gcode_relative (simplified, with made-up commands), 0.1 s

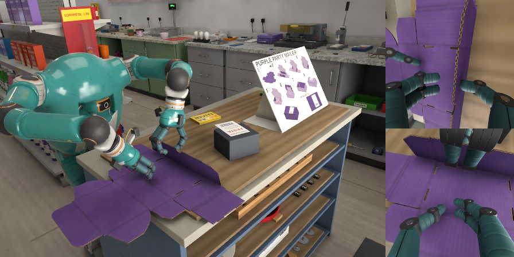R 650 -113 37, -8 58 -81, 97 24 7, 15, tips 0 -17 145, 12 16 147, -12 16 147. L 651 -17 64, 0 -26 -96, 1 96 -26, 33, tips 0 26 129, 12 -24 131, -12 -24 130. Base. Camera 1320 -520 513, -67 62 -41, 69 72 -5

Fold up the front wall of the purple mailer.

T1 G91 G1 X0.0 Y0.0 Z0.0 A0.0 B0.0 C0.0 S26.5
T2 G91 G1 X0.1 Y10.0 Z-2.5 A2.2 B-0.1 C0.0 S31.4
T2 M100 (index) 0.0 1.3 0.0
T2 M100 (middle) 0.0 1.2 0.0
